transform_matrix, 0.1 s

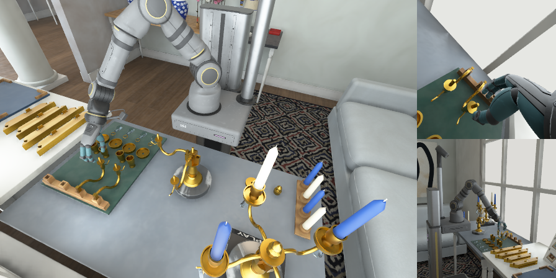R 422 -276 114, 6 0 -100, 100 0 6, 38, tips 12 14 105, 20 65 105, 6 64 105. Base. Camera 721 212 656, -69 -20 -70, -34 94 7
matrix: 0.001 0.998 0.057 0.422 1.000 0.000 -0.003 -0.276 -0.003 0.057 -0.998 0.114; gripper: 0.038; thumb: 0.012 0.014 0.105; index: 0.020 0.065 0.105; middle: 0.006 0.064 0.105
base: 0.000 0.000 0.000

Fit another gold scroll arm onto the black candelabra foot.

matrix: 0.000 0.998 0.062 0.423 1.000 0.000 0.002 -0.274 0.002 0.062 -0.998 0.086; gripper: 0.039; thumb: 0.012 0.013 0.105
